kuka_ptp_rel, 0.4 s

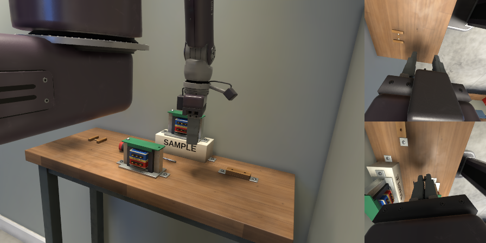R joints -2 37 35 90 -1 18 -101, 436 -173 107, 0 0 -100, -97 -24 0, 8. L joints 4 23 39 103 -1 15 -93, 381 213 148, -1 1 -100, -100 0 1, 43. Torso joints 851. Base. Camera -141 -394 323, 88 39 -27, 42 -90 7

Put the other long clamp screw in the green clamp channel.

R: PTP_REL {A1 -6.19, A2 -3.40, A3 1.27, A4 3.75, A5 0.50, A6 -1.57, A7 -30.03}
R: GRIP(0.0)
